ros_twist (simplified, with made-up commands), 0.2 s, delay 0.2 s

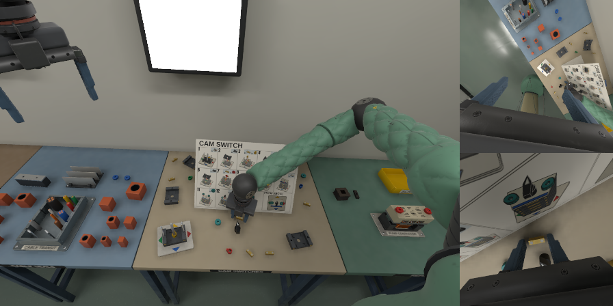R 537 -258 897, 0 0 -100, -89 -45 0, 43. L 734 90 1468, 0 0 -100, 0 -100 0, 110. Base. Camera 274 112 1681, 49 -54 -69, -70 -71 5

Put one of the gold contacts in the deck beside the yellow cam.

right_twist: {linear: {x: 0.000, y: 0.000, z: 0.000}, angular: {x: 0.00, y: 0.00, z: 0.00}}
right_gripper: {position: 0.024}
left_twist: {linear: {x: 0.002, y: 0.000, z: -0.001}, angular: {x: 0.00, y: 0.00, z: 0.00}}
left_gripper: {position: 0.110}
cmd_vel: {linear: {x: 0.000, y: 0.000}, angular: {z: 0.00}}
